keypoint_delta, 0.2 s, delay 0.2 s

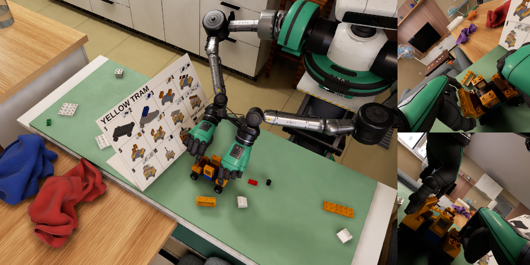R -4 941 624, -29 79 -53, -38 -61 -70, 0, tips 21 44 80, 17 48 125, 6 44 74, -10 41 66, -22 39 59. L 97 929 564, -2 100 1, 53 0 85, 48, tips 15 -4 124, 14 -89 125, 6 -44 71, -10 -41 61, -21 -40 56. Base. Camera 1017, 0 78 62, 100 0 0

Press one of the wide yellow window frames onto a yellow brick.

R500482499500501501499501501t500500500i499501501m500500500r500500500l500500501 L499477500499501496503501503t500500500i501500500m500500503r500501505l500501504 B500500500
